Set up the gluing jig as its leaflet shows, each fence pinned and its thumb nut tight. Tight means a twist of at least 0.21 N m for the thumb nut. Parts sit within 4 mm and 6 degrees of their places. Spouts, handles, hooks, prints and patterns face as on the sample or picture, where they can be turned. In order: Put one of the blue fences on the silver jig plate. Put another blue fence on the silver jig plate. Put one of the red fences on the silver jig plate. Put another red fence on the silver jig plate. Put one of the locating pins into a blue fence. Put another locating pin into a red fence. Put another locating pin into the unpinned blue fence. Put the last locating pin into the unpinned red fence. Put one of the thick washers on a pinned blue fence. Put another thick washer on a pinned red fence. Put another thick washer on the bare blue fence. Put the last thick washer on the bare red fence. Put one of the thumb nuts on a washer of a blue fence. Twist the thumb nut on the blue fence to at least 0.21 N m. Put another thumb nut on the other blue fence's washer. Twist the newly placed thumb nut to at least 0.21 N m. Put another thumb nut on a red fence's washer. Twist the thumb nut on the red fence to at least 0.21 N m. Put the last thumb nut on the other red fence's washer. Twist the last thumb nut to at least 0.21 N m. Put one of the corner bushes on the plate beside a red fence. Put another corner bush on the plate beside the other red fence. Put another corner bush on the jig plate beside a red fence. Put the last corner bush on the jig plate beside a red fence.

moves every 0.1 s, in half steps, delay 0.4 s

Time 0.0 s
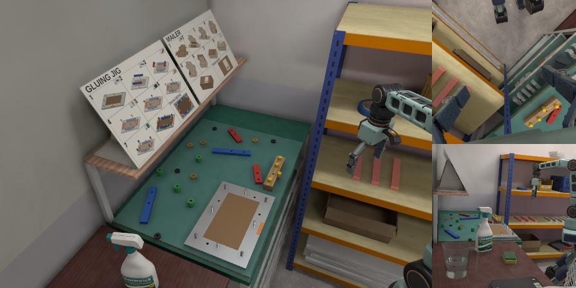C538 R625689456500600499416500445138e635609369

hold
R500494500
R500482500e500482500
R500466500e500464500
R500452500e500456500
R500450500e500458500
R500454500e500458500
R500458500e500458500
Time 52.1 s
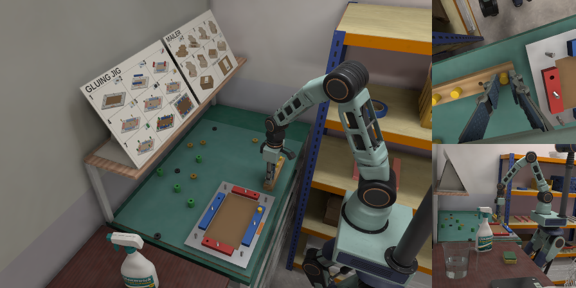C538 R552736489500600500454500411017e585599441

hold
R500490500
R500478500
R500464500
R498456496
R484458483
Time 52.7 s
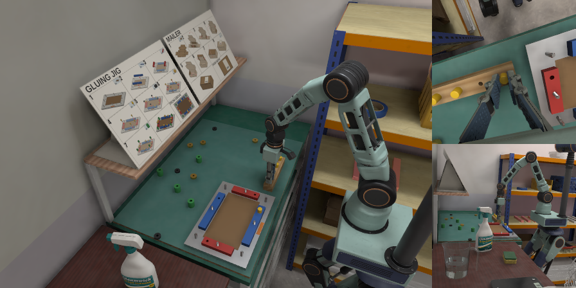C538 R552735489500600500454500411016e585599441

R466468467
R448484451
R440498441
R442506442e477506477
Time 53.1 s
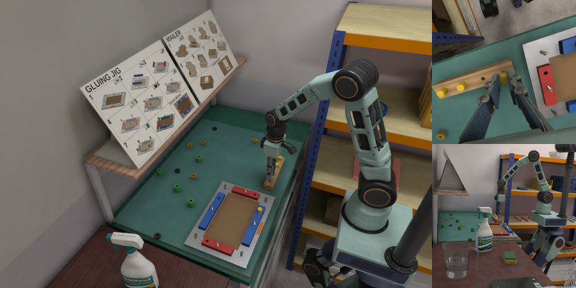C538 R551727488500600500454500411016e589596438

R453510453
R469512468
R483514481
R492510492
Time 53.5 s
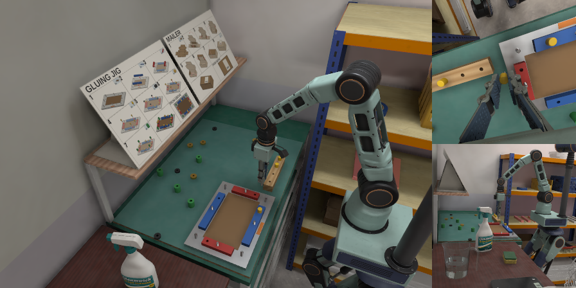C538 R540725477500600500454501411016e589596433

hold
hold
hold
R500506500
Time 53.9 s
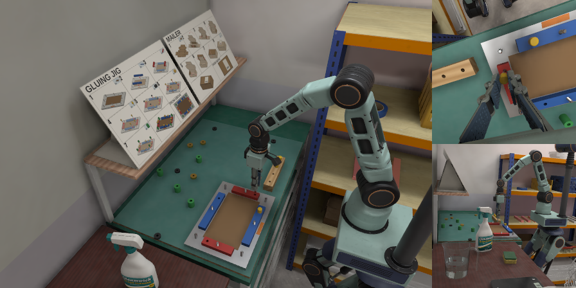C538 R534727471500600500454500411016e585597430

R502514499
R502520499
R500522500
R500526500
R500532500
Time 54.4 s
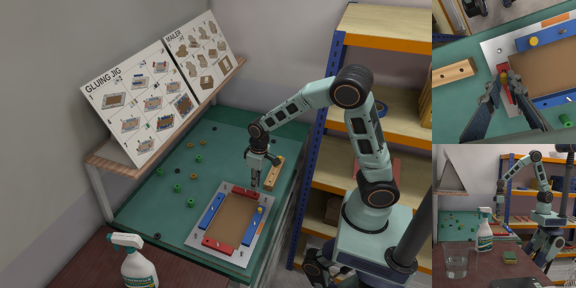C538 R534728471500600500454500411016e585597431

R500528500
R500522500
R500512500
hold
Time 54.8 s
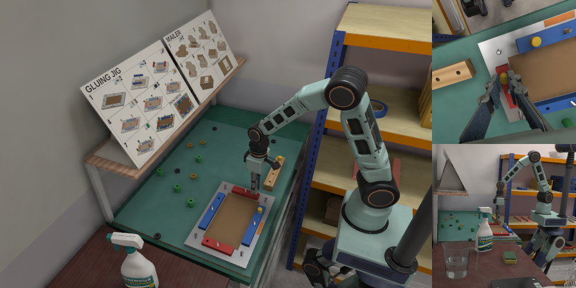C538 R534732471500600500454500411016e582599432

hold
R500506500500500500517
hold
hold
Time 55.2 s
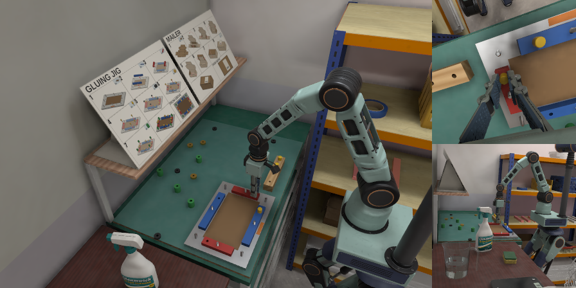C538 R534736471500600500454500411017e579600433

hold
hold
hold
hold
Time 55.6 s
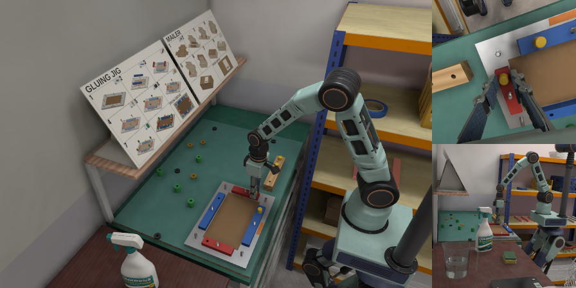C538 R534737471500600500454500411033e579601433

hold
R501478502
R505460507
R522456532
R542466560
R558476584
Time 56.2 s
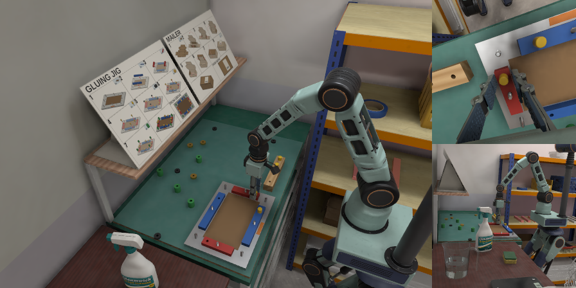C538 R534737471500600500454500411034e579601433

R565488594
R568492597
R568494597
R564494592
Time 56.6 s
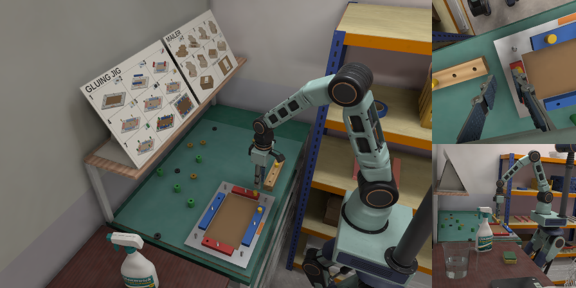C538 R540728480500600500454500411034e585598434

R558498584
R541506559
R524512535
R509510516
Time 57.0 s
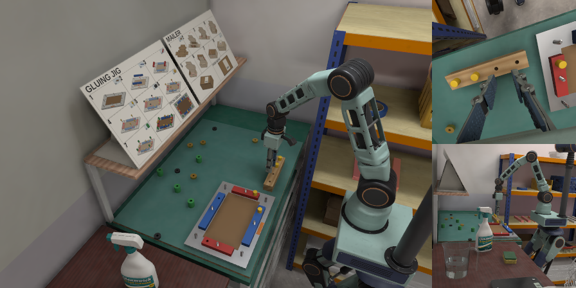C538 R555726501500600499454499411034e588598442

hold
hold
hold
hold
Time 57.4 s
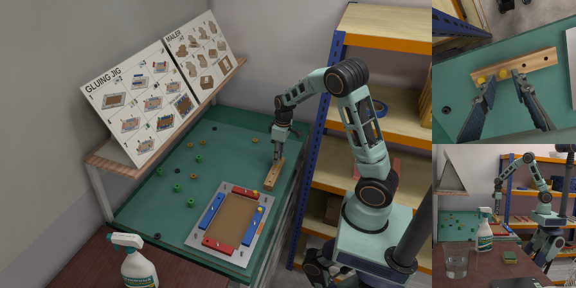C538 R563728512500600499454499411034e588600450

R500518500
R500536500e479512511
R500538500
R499530498
